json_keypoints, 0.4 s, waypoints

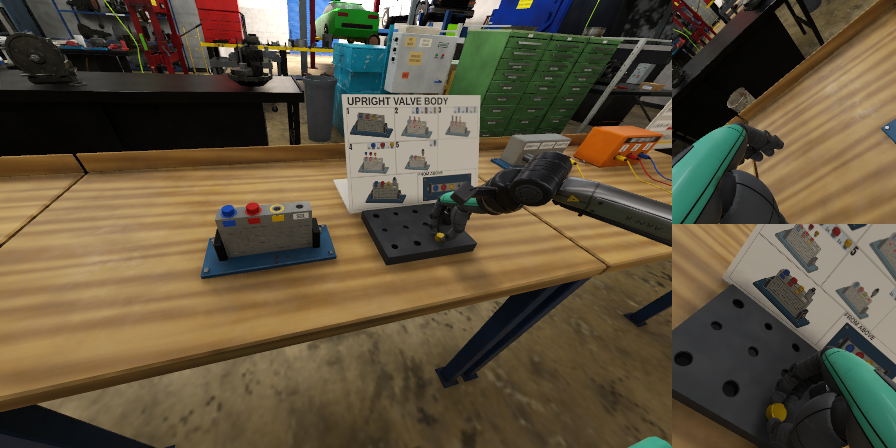R 492 -373 44, 0 -1 -100, 100 -2 0, 12, tips 15 33 124, 24 60 125, 7 60 125, -9 40 61, -21 40 55. L 482 303 299, 0 0 -100, -100 0 0, 96, tips 15 12 123, 21 -106 124, 4 -106 125, -13 -107 122, -28 -104 102. Base. Head -15 28. Camera 179 -24 383, 74 -23 -64, -25 -97 5
{"right": {"points": [492.2, -372.1, 164.3, 475.4, -372.5, 44.3, 507.9, -373.2, 44.2], "thumb": [15.3, 32.8, 123.8], "index": [23.6, 60.2, 125.2], "middle": [6.6, 60.5, 124.9], "ring": [-9.5, 40.0, 61.2], "little": [-21.0, 39.8, 55.3]}, "left": {"points": [481.9, 303.2, 419.1, 423.8, 303.2, 299.1, 539.8, 303.2, 299.0], "thumb": [15.1, 12.0, 123.1], "index": [21.1, -105.7, 124.2], "middle": [4.0, -106.2, 125.3], "ring": [-12.5, -106.9, 121.5], "little": [-28.1, -104.4, 102.2]}, "base": [0.0, 0.0, 0.000], "head": [-0.262, 0.489]}

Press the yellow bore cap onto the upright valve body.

{"right": {"points": [496.1, -349.8, 218.6, 485.7, -350.3, 98.6, 505.7, -350.8, 98.6], "thumb": [16.2, 47.3, 118.8], "index": [22.1, 53.3, 123.2], "middle": [5.9, 54.1, 122.3], "ring": [-9.4, 40.5, 57.9], "little": [-21.1, 40.8, 52.7]}, "left": {"points": [482.0, 303.3, 419.1, 423.9, 303.2, 299.1, 539.9, 303.3, 299.0]}, "base": [0.0, 0.2, 0.000]}
